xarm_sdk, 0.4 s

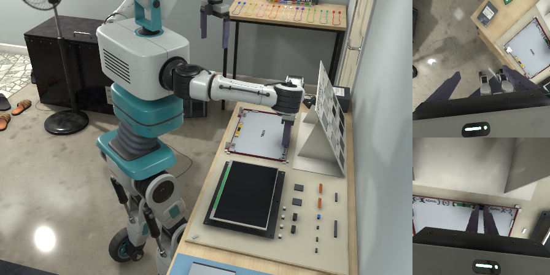R 466 -342 35, 0 0 -100, -83 -56 0, 13. L 475 119 313, 0 0 -100, 0 -100 0, 128. Base. Camera -660 -1162 1003, 53 62 -58, 77 -64 1
right.set_servo_cartesian([465.6, -341.9, 34.5, 180.0, 0.0, -55.9])
right.set_gripper_position(87)
left.set_servo_cartesian([474.8, 118.8, 312.6, 180.0, 0.0, 0.1])
left.set_gripper_position(850)
base.move(0.0, 0.0, 0.0)

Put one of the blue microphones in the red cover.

right.set_servo_cartesian([466.2, -342.0, 30.6, 180.0, 0.0, -55.9])
right.set_gripper_position(154)
left.set_servo_cartesian([474.7, 119.0, 312.6, 180.0, 0.0, 0.1])
base.move(0.0, -0.1, 0.0)
